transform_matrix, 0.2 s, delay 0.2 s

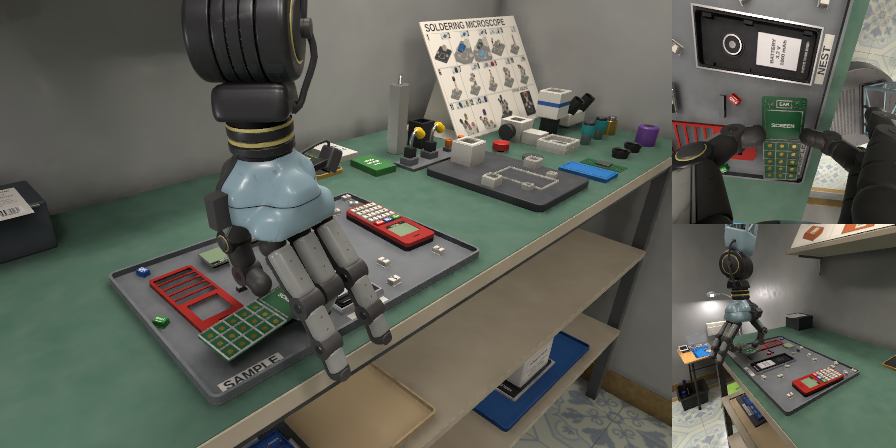R 421 -255 36, -2 -7 -100, -96 27 0, 41, tips 0 -34 158, 30 110 168, 0 30 160, -30 110 168. Camera 170 102 345, 41 -80 -44, -89 -46 0
matrix: -0.266 -0.964 -0.018 0.421 -0.961 0.267 -0.066 -0.255 0.069 0.000 -0.998 0.036; gripper: 0.041; thumb: 0.000 -0.034 0.158; index: 0.030 0.110 0.168; middle: 0.000 0.030 0.160; ring: -0.030 0.110 0.168

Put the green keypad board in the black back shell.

matrix: 0.321 -0.947 0.021 0.433 -0.945 -0.322 -0.055 -0.302 0.059 -0.002 -0.998 0.046; gripper: 0.026; thumb: 0.000 -0.032 0.157; index: 0.030 0.115 0.165; middle: 0.000 0.026 0.159; ring: -0.030 0.114 0.165
